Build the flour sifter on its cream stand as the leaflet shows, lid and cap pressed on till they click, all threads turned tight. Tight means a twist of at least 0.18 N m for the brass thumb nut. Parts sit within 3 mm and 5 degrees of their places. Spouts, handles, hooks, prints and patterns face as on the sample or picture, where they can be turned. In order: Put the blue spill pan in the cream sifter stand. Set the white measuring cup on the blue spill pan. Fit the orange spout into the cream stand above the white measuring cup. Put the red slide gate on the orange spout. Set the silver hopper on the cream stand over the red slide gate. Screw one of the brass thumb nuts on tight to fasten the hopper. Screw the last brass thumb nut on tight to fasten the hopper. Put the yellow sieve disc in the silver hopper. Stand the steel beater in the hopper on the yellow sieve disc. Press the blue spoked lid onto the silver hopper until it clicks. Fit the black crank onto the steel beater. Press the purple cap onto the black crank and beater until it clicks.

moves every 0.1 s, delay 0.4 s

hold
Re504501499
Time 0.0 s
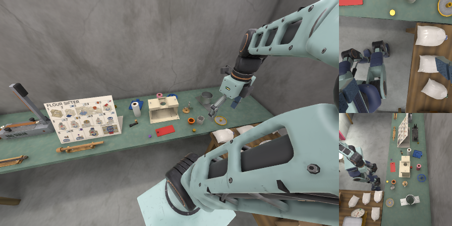C547 R559594336500600500586500552138e534504254

Re509503497
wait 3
B501501500
B505504500
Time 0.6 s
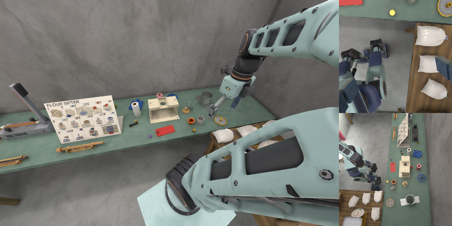C547 R559594336500600500586500552138e536505253

B511509500
B517515500
B523520500
B529525500
B533528500
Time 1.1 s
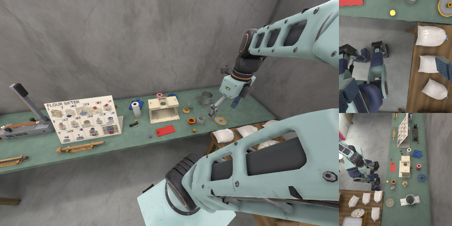C547 R559594336500600500586500552138e536505253

B537532500
B540534500
B541535500
B542536500
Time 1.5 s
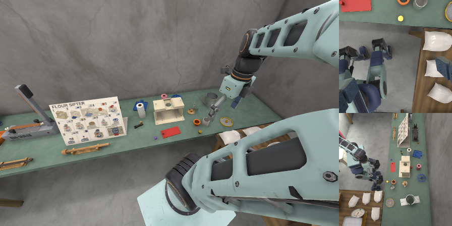C547 R559594336500600500586500552138e536505253

B541536500
B541535500
B538533501
B536531501
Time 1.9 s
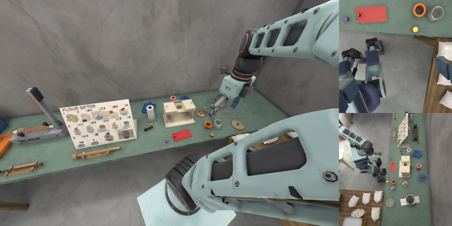C547 R559594336500600500586500552138e536505253

B531527500
B526522500
B521518500
B515513500
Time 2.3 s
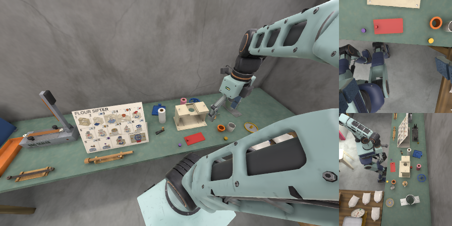C547 R559594336500600500586500552138e536505253

B509508500
hold
hold
R497503505 B500500500
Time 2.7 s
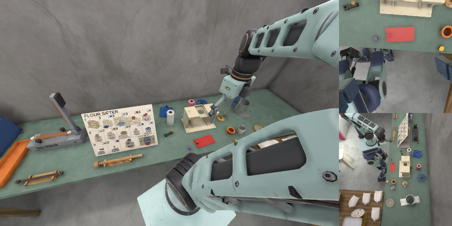C547 R559594336501600500586499552138e537505253

R492506511
R484513521500502500500
R478520529500504500500
R475524533499505500500
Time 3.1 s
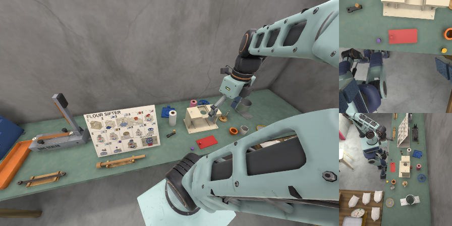C547 R559594336500600500586499552138e536505253

R476522532500506500500
R476522534501507499460e437504556
R474526539501508500460e446513556
R472530543501509500460e457519555
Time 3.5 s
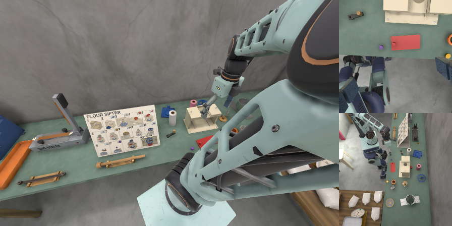C547 R553600344500600500587500549138e529502265

R469532545500510500460
R467531544500510500460
R467531544501509501460
R468530544501509501460
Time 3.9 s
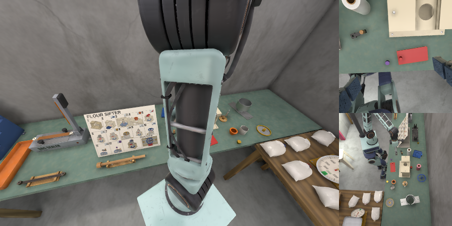C547 R542610359501600499592500540125e503503290

R468530544501510500473e478532535
R467530545501510500500e479534533
R467530545501509500500e483535532
R468530545501510501500e486537530
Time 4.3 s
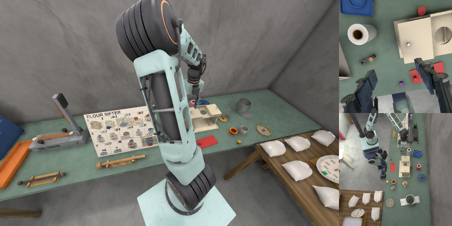C547 R529624379501600498596500526069e489515312

R467530545501510501500
R467530544501510501500
R469528543501509500500
R473526539501507500500
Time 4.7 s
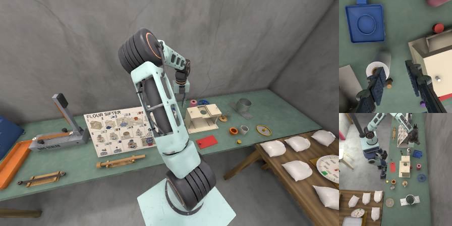C547 R515638398501600497599499513042e480530327

R480523532501505501500
R489519524502504501500
R495515516
R498511511
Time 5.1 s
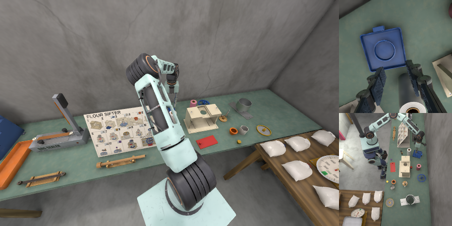C547 R502651417501600497600499498042e476549340

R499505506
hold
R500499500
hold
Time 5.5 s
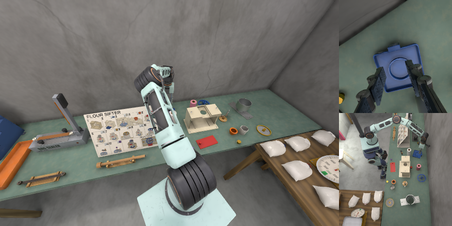C547 R496660427500600497600500493042e479562347

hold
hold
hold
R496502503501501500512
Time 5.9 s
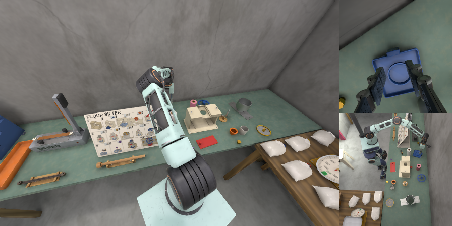C547 R495662429500600498600500493042e479563348

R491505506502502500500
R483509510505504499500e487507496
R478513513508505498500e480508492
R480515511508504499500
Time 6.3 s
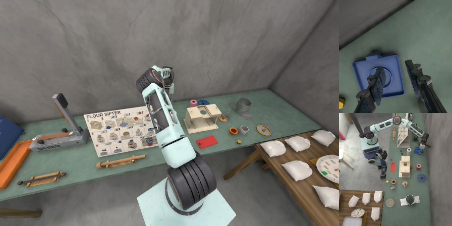C547 R495662429500600498600500493042e479563348

R486515509505503500500
R494514506503502500500
R497514502
R500508500
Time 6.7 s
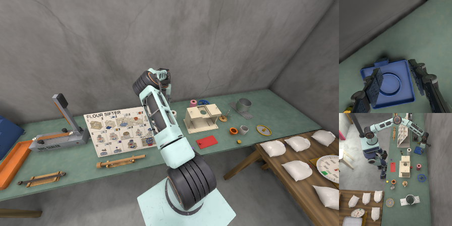C547 R489665433501600506599499487054e475566347

hold
hold
R500500500500500500460
hold
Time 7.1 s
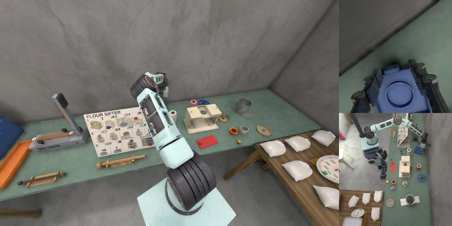C547 R485671435502599511599500484054e472569347

hold
hold
R500500500
hold
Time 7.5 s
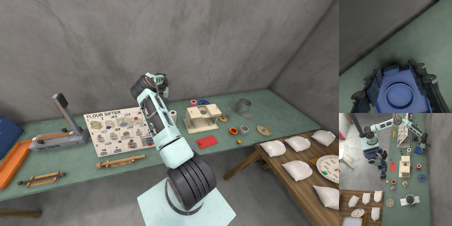C547 R485672435502599511599500484051e472570347

hold
hold
R500493500
R500484500
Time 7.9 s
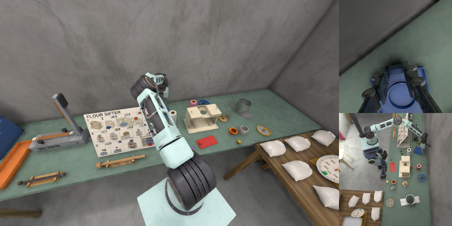C547 R485672435502599511599500484027e472570347

R502469498500502500500
R505457494499505500500
R511449487499516500500e493471485
R517447481499528500500
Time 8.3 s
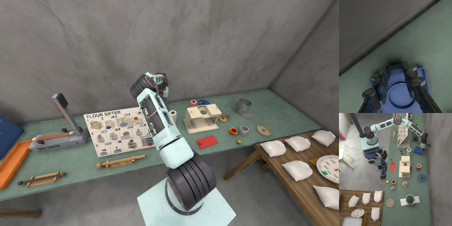C547 R485670435502599511599500484027e472569346

R523452473500536500500
R530459467499540499500
R535466462499540499500
R537473459499537500500e492480479
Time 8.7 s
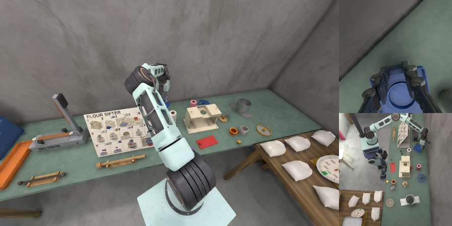C547 R489651431503599511595500467027e471559342

R539479455499537500500
R539482454498537499500
R539486454498537499500
R540490452499537500500e496491489
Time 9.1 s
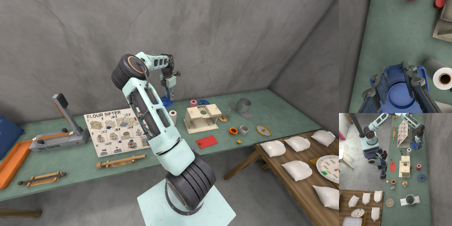C547 R502634417509599508561501421027e467545332

R540494451499536500500e496495492
R539497451499536499500e498498496
R539501451498537499500e500500499
R538504451499536499500e502502504
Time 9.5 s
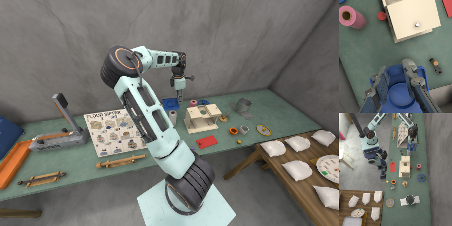C547 R519627396511599502510501401027e465537323

R538506451499536500500e504504508
R538506450499536500500e508505512
R538508451499537500500e512508517
R538510453499538499500
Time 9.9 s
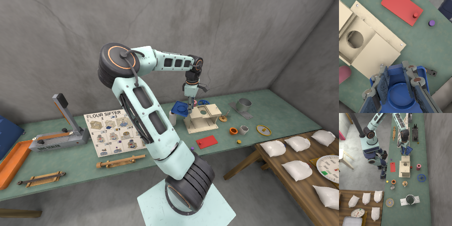C547 R536626375510599496457501410027e464535321

R539515456499533499500
R537520464499524500500
R531527477499513500500
R524533493e524515523
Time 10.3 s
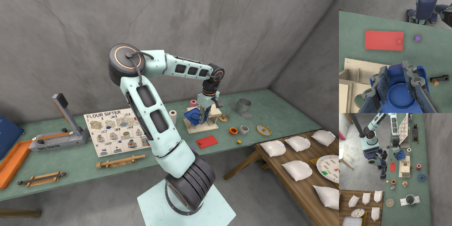C547 R552629353506600492415500447027e468536325

R515536508
R508536520
R502534527
R498532531501500499500
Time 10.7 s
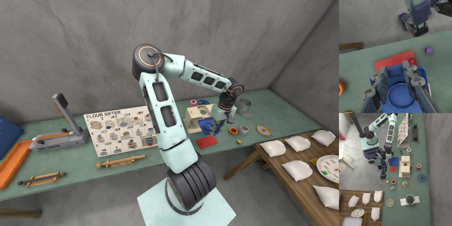C547 R566639340502599489403499475027e481539336

R495529532
R494525530e499522510
R495519524
R497512516
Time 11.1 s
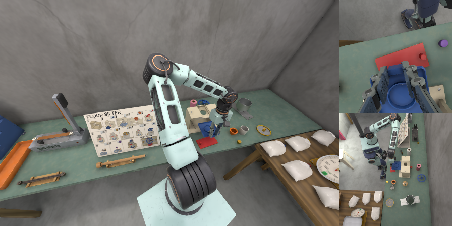C547 R570655349503599488403500474027e487549345

R499505507
R499502502
hold
hold
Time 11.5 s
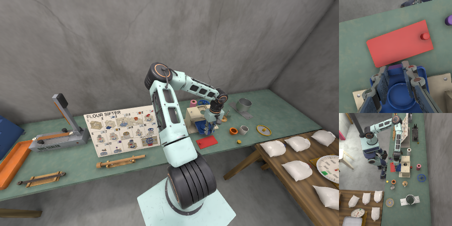C547 R568665360503599489403500474027e487558349

R499501504
R499503509
R498505512
R498506513
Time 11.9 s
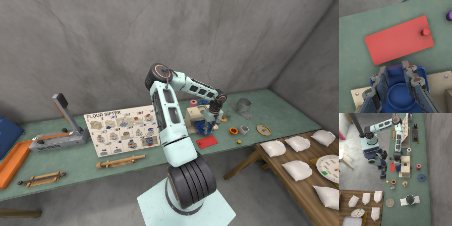C547 R567666362503599489403501474027e487559349

R498506510
R498506508
R499506505
R499506504
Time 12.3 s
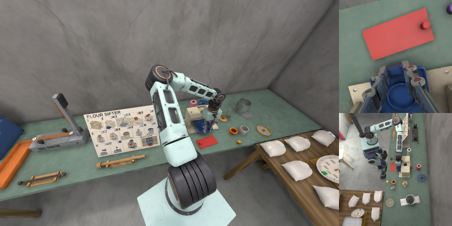C547 R567667366503599489403501474027e487561350

R500503503
R500501501
hold
hold
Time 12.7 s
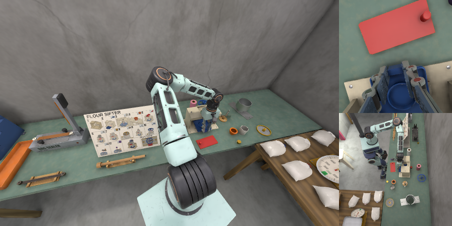C547 R566670369503599489403501474027e488563351

R500500500500500500510
hold
hold
hold
R500500498501501501500
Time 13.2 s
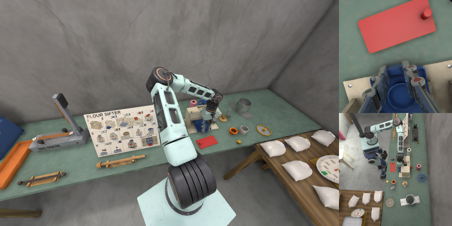C547 R566671369504599490403501474027e488563351

R501500495503502501500
R502500493506502502500
R502501492508503502500
R501504493508503502500e507490498
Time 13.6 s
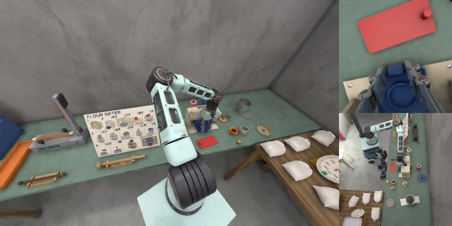C547 R566671369504599490403501474037e488563351

R500507497508502502500e508494500
R499506503507500502500
R499503508
R498501512501500500500
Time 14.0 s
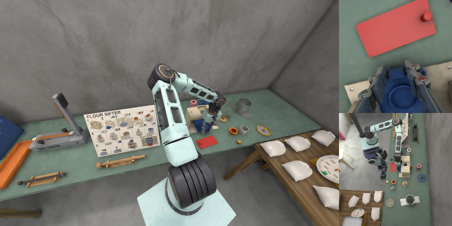C547 R567671366501600498403500478037e490559350

R497500513
R497500512501500500500
R497500512
R498500508
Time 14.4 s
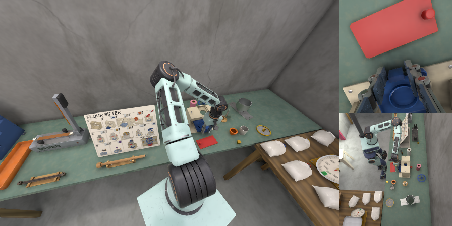C547 R566673367499600507402500479037e493557350

R499500504
hold
hold
R501497494500499500500
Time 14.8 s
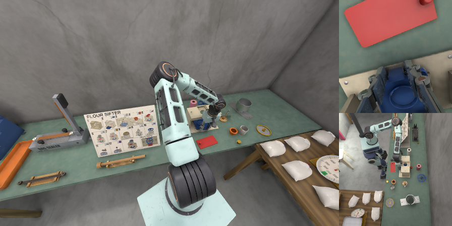C547 R565673373499600508402500479037e492558350

R504492488498497500500
R509487483494489498500e499499499
R516485480489481496500e497505501
R524486481485473493500
